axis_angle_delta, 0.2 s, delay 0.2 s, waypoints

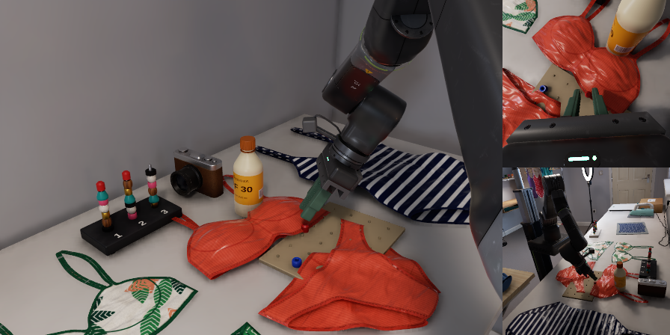R 608 -278 59, 32 38 -87, 76 -65 0, 22. Base. Camera 77 274 526, 70 -55 -45, -62 -78 -1

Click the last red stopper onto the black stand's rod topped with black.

position: 0.5 0.1 0.0; rotation: 0.02 0.02 1.00 4.0
base: 0.1 0.0 -0.1
